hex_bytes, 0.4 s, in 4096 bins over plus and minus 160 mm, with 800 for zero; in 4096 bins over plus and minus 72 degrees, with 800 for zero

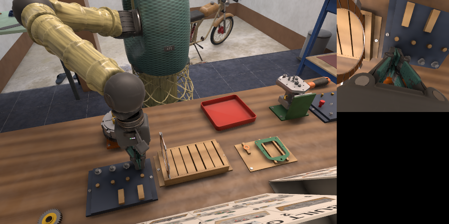R -103 491 373, 0 100 0, -99 0 -15, 0. Base. Camera 529, -3 65 76, 100 4 0

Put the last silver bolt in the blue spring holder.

7F97F6810800800800E39800800800
